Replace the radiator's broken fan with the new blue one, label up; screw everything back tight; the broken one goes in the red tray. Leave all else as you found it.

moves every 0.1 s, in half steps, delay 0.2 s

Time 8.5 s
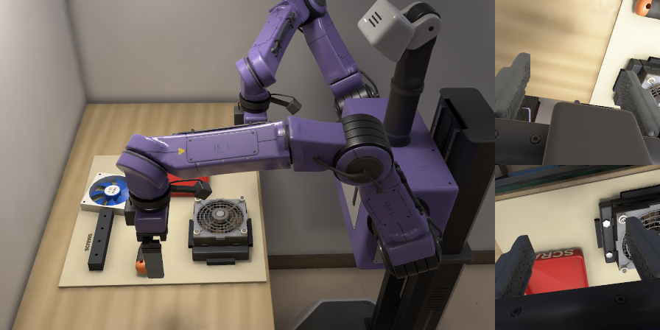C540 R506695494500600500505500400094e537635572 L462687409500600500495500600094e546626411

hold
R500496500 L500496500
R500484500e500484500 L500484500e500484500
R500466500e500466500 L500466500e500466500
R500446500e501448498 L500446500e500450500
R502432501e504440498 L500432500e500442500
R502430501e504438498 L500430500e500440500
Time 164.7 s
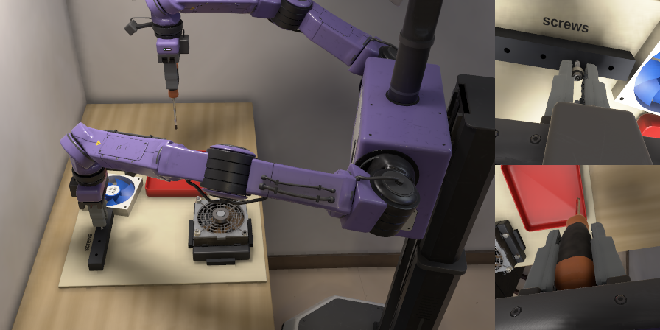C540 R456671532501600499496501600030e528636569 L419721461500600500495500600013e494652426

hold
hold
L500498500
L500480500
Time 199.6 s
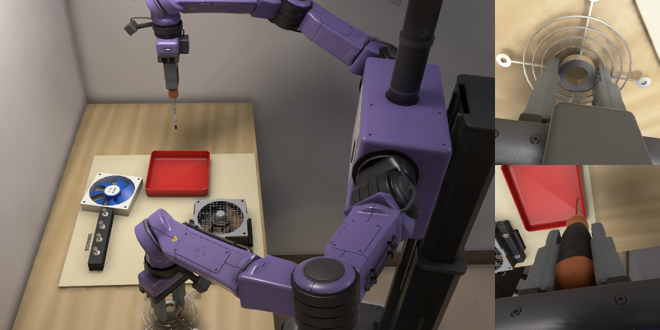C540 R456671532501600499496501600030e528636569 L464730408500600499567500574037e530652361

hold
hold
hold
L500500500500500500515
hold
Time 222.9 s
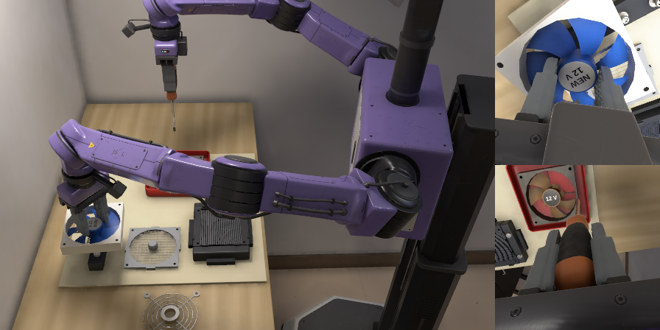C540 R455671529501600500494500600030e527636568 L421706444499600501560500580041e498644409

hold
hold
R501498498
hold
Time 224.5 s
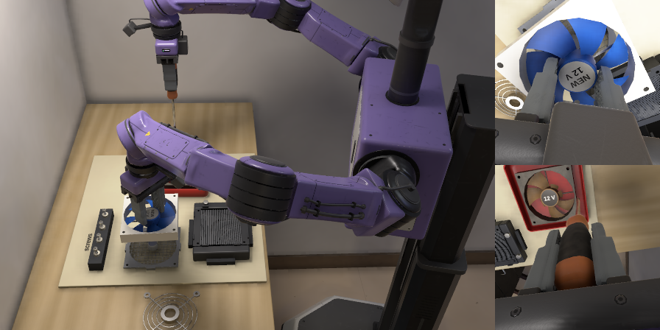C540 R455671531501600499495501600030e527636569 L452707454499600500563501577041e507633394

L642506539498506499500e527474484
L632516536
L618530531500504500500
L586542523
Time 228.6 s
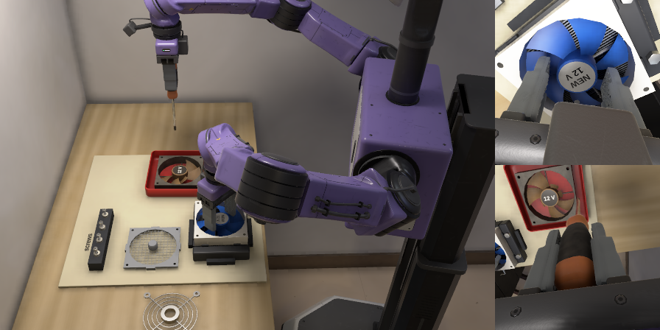C540 R455671531501600499495501600030e527636569 L488721464500600500566500575056e511629392

L488446495
L469422490e521482484
L440420481500500500494e517490486
L411436472e503504490
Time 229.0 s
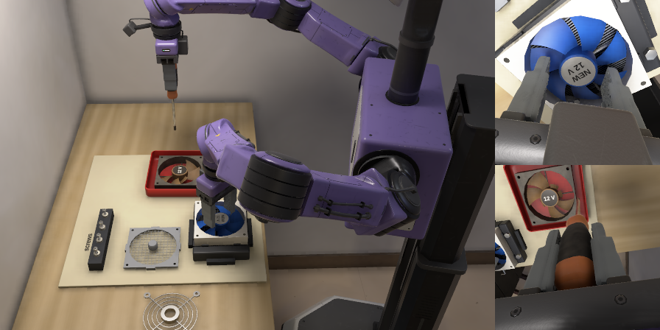C540 R455671531501600499495501600030e527636569 L487716463500600500566500575056e512628391

L388462465500502500487e490514499
L375482459e479524506
L370494458500502500495e474526515
L375498459e470528519
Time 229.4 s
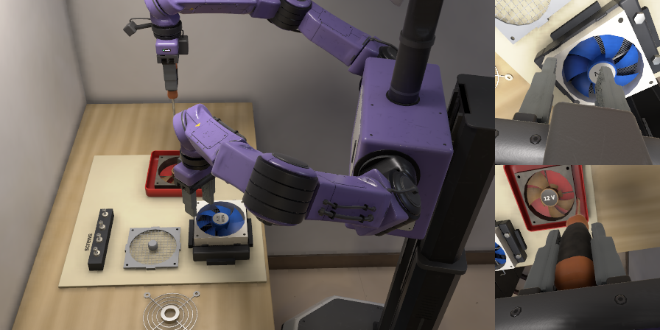C540 R455671531501600499495501600030e527636569 L474707460500600500566500575043e513628389

L389500464e472526524
L412500470e476520522
L440500481e484514515
L467500490e489508509
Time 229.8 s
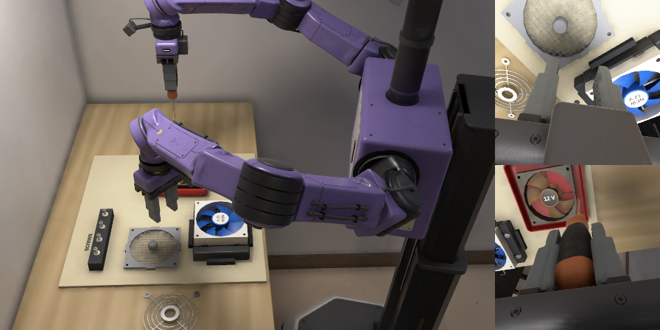C540 R455671531501600499495501600030e527636569 L455706453501600500567499574038e509632391

L485500496499500502497
L496500499499500502497
hold
hold
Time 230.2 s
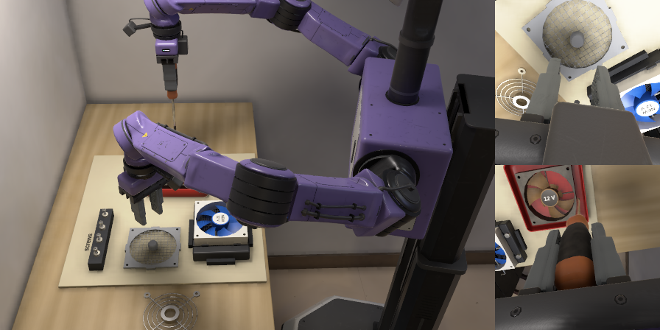C540 R455671531501600499495501600030e527636569 L449706452500600500567500574035e507633393

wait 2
L500518500
L500542500
L500574500
L502596501e480540502
L501600498
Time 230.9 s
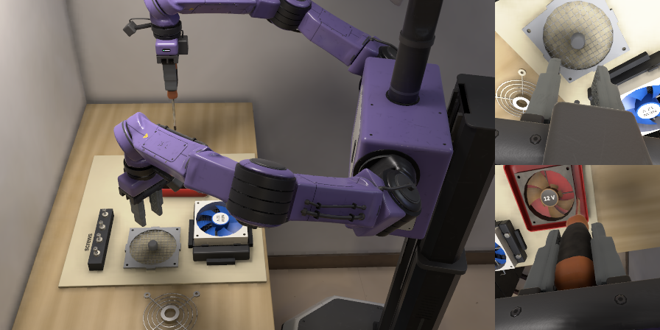C540 R455671531501600499495501600030e527636569 L449708452500600500567500574035e507634394

L501592498
L501572498
L500556500
L502534501
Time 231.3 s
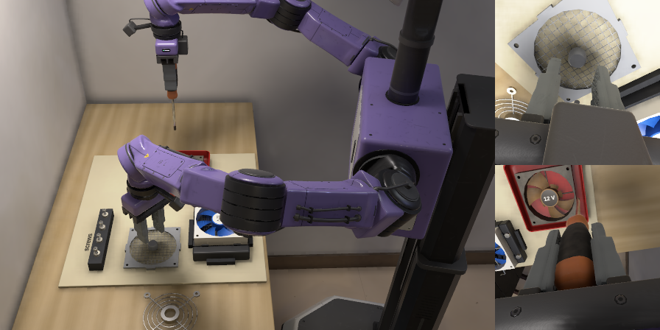C540 R455671531501600499495501600030e527636569 L449722452500600500567500575035e504640394

hold
hold
L500500500500500500479
hold
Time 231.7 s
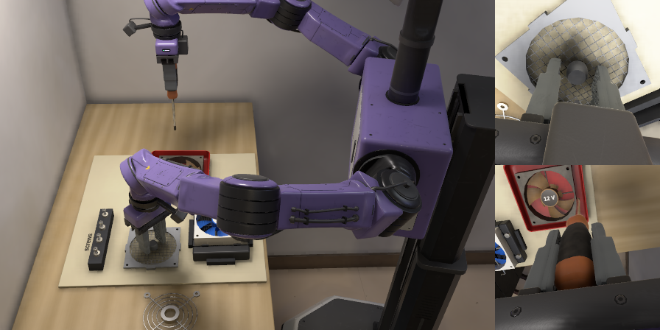C540 R455671531501600499495501600030e527636569 L449730452500600500567500574035e502642395

hold
L500500500
L500498500500500500493
L500492500
L500484500
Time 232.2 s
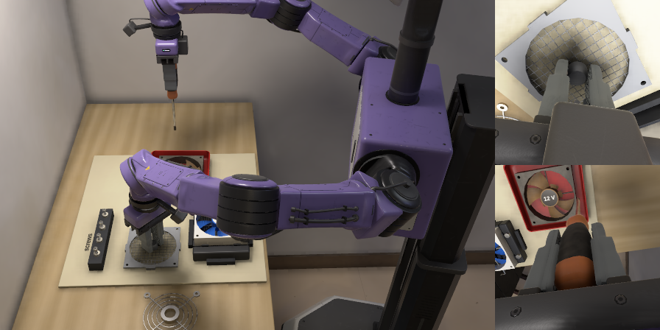C540 R455671531501600499495501600030e527636569 L449730452500600500567500574021e502642395

L500478500
L502478501
L503484500
hold
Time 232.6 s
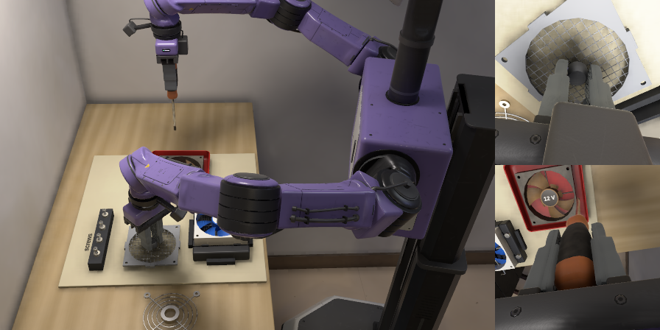C540 R455671531501600499495501600030e527636569 L449728452500600500567500574021e503642395

hold
L500498500
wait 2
L502476501
L506452502e512484489
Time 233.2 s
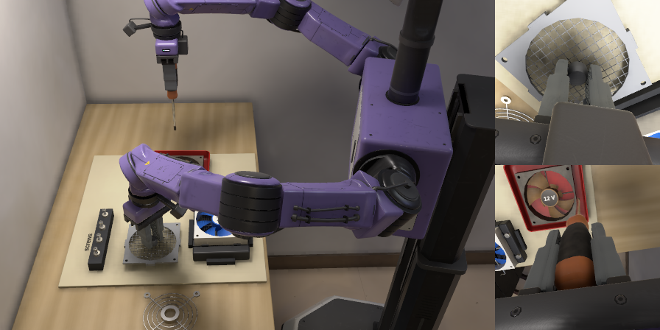C540 R455671531501600499495501600030e527636569 L449726452500600500567500574021e503641395

L516416506e521468484
L533396510
L567408520
L602438531
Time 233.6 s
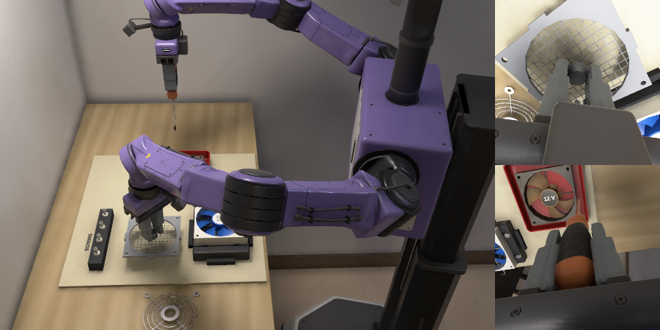C540 R455671531501600499495501600030e527636569 L450719452500600500567500575021e504639394

L630470539e538460477
L643488542e535466480
L644498543e530470486
L635504541e524472494
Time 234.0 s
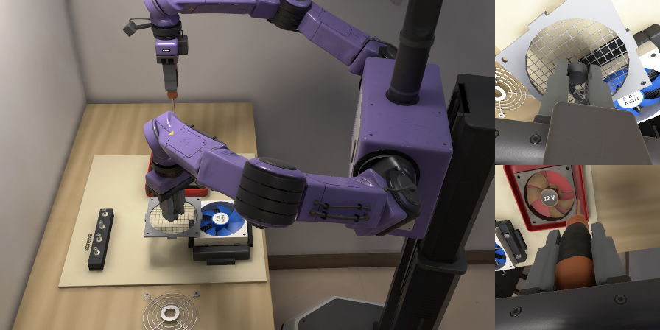C540 R455671531501600499495501600030e527636569 L465709457499600500567501574021e510631391

L609516532
R500500500 L576528522
L541528511
L517520504
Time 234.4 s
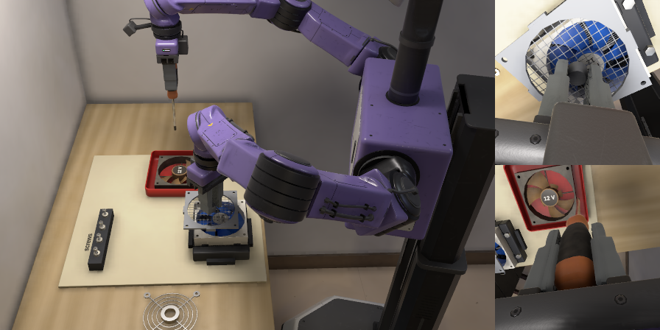C540 R455671531501600499495501600030e527636569 L484709463499600500567501574021e514627389

hold
hold
hold
hold
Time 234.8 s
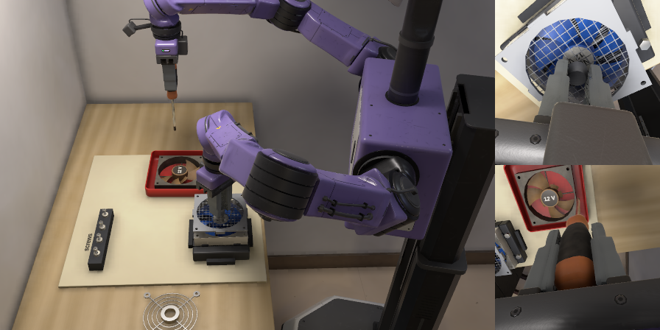C540 R455671531501600499495501600030e527636569 L488713463500600500567500575021e514626390

L500506500503498500500
L498512499505498497500
L497518497
L497518497505500497500
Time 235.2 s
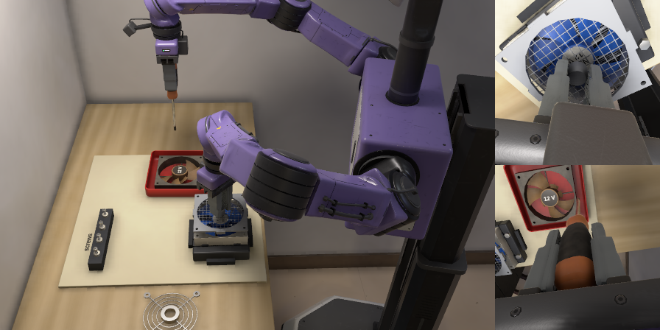C540 R455671531501600499495501600030e527636569 L488713464500600500566500575021e514626390

L498514499
L500510500
L502506501501500498500
L505504504
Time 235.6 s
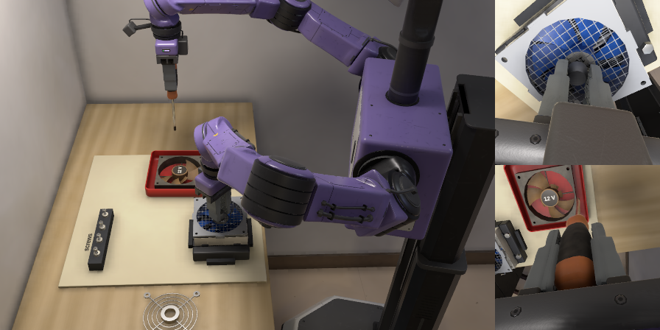C540 R455671531501600499495501600030e527636569 L487715463502600503566497575021e513628389

L505502504
L505500504
L503500503499500502500
L502502501497500503500
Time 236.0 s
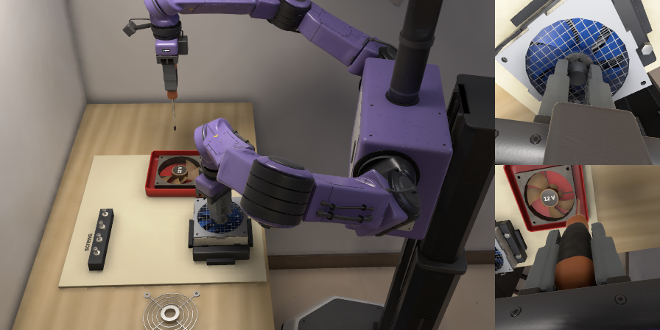C540 R455671531501600499495501600030e527636569 L488716464503600503566496575021e513629389

L500504500496500505500
L498506499496500505500
L500504497495500503500
hold
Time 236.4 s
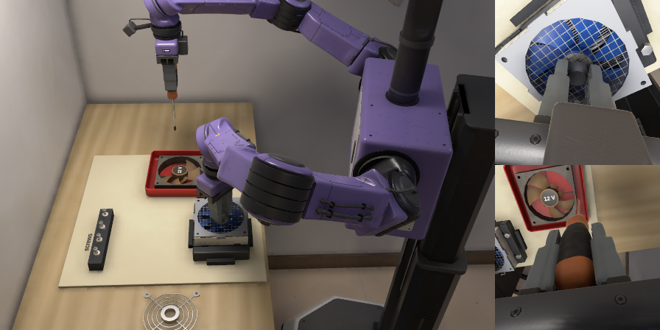C540 R455671531501600499495501600030e527636569 L488717464501600502566498575021e513628390

hold
L500500500
hold
hold
L500500500500500500515
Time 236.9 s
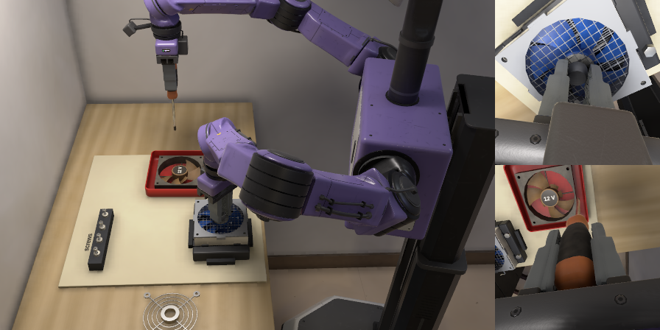C540 R455671531501600499495501600030e527636569 L488717464500600500566500575021e512627391

hold
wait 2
L500496500
L500480497e506500487
L496458489
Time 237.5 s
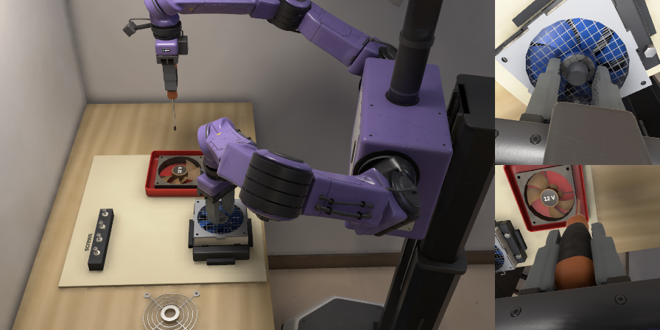C540 R455671531501600499495501600030e527636569 L488717464500600500566500575036e512627391

L484440460502500501503
L471434429500500500505
L457450396500500500500e552522413
L448470375500500500504e553542406
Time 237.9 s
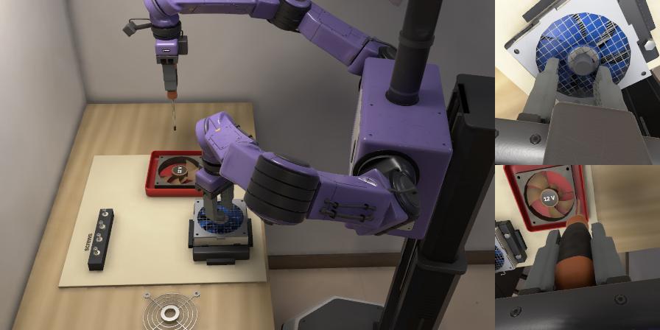C540 R455671531501600499495501600030e527636569 L487711461500600500566500575041e514627389

L443488363e552552411
L441498359498502499503e550562416
L440500357
L441502359498502499503
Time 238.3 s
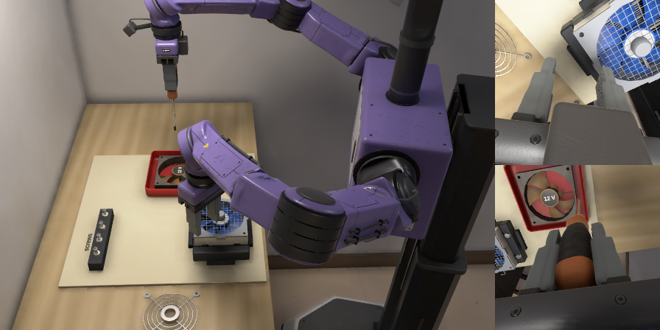C540 R455671531501600499495501600030e527636569 L479706443500600501566500575048e522632375

L442502362
L445502367
L454502387
L466500413
